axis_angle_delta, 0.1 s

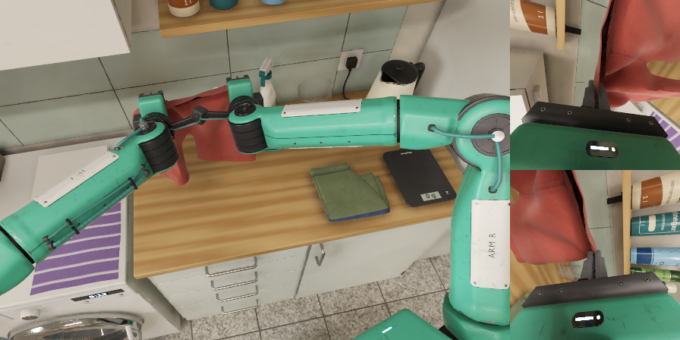R 721 -1 1308, 93 -7 -37, 36 -3 93, 3. L 731 177 1304, 92 -7 -38, -38 2 -93, 4. Base. Camera 118 116 1871, 54 -14 -83, -28 -96 -2

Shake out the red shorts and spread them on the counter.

right position: 0.0 0.0 0.0; rotation: -0.86 -0.38 -0.35 0.1; gripper: 0.0
left position: 0.0 0.0 0.0; gripper: 0.0
